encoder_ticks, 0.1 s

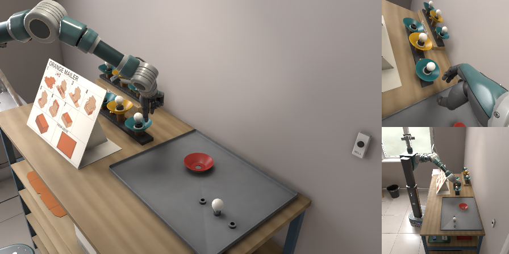R joints 59 135 -143 57 28 61 73, -181 -707 159, 1 1 -100, 84 -55 1, 44, tips 15 17 124, 24 76 125, 7 76 125, -10 40 66, -21 39 60. Torso joints 790. Base. Camera -1243 -321 787, 76 -40 -52, -45 -89 3
2715,3586,424,2695,2369,2736,2877,44,15,17,124,24,76,125,7,76,125,-10,40,66,-21,39,60,790,0,0,2048

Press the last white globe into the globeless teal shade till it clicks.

2788,3625,401,2686,2330,2663,2935,44,15,17,124,24,76,125,7,76,125,-10,40,66,-21,39,60,789,0,0,2048
